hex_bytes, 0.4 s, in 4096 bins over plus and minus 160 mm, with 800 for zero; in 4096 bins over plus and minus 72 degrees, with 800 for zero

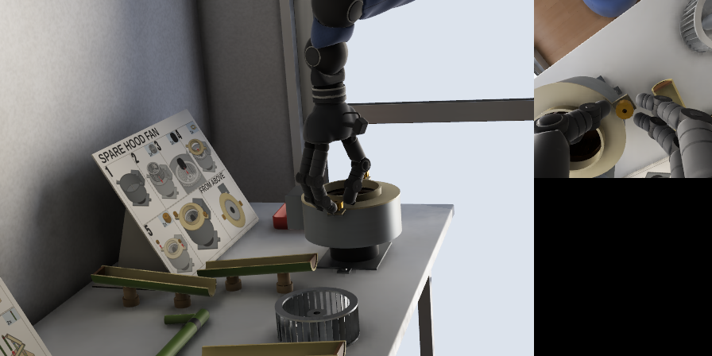R 87 459 1556, 0 100 0, -82 0 -58, 33, tips 0 -29 176, 15 27 178, -15 27 178. Base. Camera 1412, -2 26 97, 100 9 0

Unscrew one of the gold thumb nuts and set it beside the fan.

8168098037FF7FAC64E128008778018007828008007BF801800800800
